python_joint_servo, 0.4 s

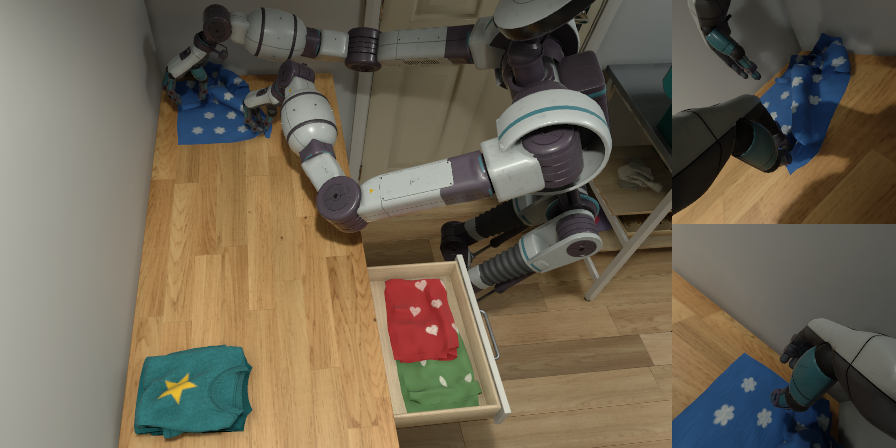R joints 91 20 -35 54 46 -69 -8, 1021 -214 913, -1 0 -100, 93 37 -1, 52, tips 21 22 153, 30 94 155, 6 95 155. L joints 90 7 -72 84 26 -83 65, 795 -198 839, 0 0 -100, -100 8 -1, 0, tips 20 -47 154, 29 -64 155, 4 -59 153. Torso joints 423. Base. Camera 499 1084 2019, 2 -61 -79, -99 -10 5
right.servo_j([1.596, 0.347, -0.606, 0.936, 0.805, -1.207, -0.139])
right.gripper.move(0.052)
right.move_thumb(0.021, 0.022, 0.153)
right.move_index(0.030, 0.094, 0.155)
right.move_middle(0.006, 0.095, 0.155)
left.servo_j([1.571, 0.119, -1.261, 1.466, 0.460, -1.453, 1.132])
left.gripper.move(0.000)
left.move_thumb(0.020, -0.047, 0.154)
left.move_index(0.029, -0.064, 0.155)
left.move_middle(0.004, -0.059, 0.153)
torso.move(0.423)
base.move(0.000, 0.000, 0.000)

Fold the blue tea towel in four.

right.servo_j([1.563, 0.354, -0.613, 0.988, 0.748, -1.203, -0.033])
right.move_thumb(0.021, 0.023, 0.153)
right.move_index(0.030, 0.093, 0.155)
left.servo_j([1.550, 0.143, -1.269, 1.543, 0.439, -1.515, 1.189])
left.move_thumb(0.026, -0.084, 0.137)
left.move_index(0.029, -0.038, 0.143)
left.move_middle(0.007, -0.050, 0.148)
